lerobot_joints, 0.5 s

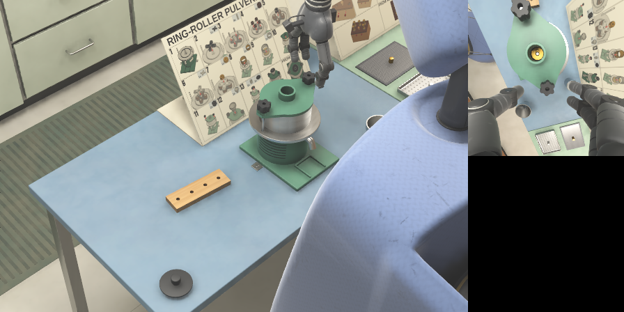R joints 104 55 -115 106 -74 4 153, 726 -397 237, 0 1 -100, 98 -22 0, 84, tips 0 -54 177, 15 53 178, -15 53 178. Torso joints 815. Base. Camera -312 582 1360, 57 -41 -71, -58 -82 1
{"j1.pos": 104.0, "j2.pos": 54.7, "j3.pos": -115.1, "j4.pos": 105.9, "j5.pos": -74.4, "j6.pos": 3.6, "j7.pos": 152.7, "grip.pos": 55, "thumb_x.pos": 0.0, "thumb_y.pos": -53.6, "thumb_z.pos": 176.6, "index_x.pos": 15.2, "index_y.pos": 52.7, "index_z.pos": 177.7, "middle_x.pos": -15.2, "middle_y.pos": 52.5, "middle_z.pos": 178.4, "t1.pos": 814.7, "forward.pos": 0.0, "left.pos": 0.0, "turn_left.pos": 0.0}

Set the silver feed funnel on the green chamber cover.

{"j1.pos": 109.3, "j2.pos": 65.3, "j3.pos": -118.8, "j4.pos": 112.1, "j5.pos": -76.6, "j6.pos": 2.9, "j7.pos": 147.9, "grip.pos": 55, "thumb_x.pos": 0.0, "thumb_y.pos": -53.6, "thumb_z.pos": 176.6, "index_x.pos": 15.2, "index_y.pos": 52.3, "index_z.pos": 177.7, "middle_x.pos": -15.2, "middle_y.pos": 52.9, "middle_z.pos": 178.4, "t1.pos": 813.8, "forward.pos": 0.0, "left.pos": 0.0, "turn_left.pos": 0.0}
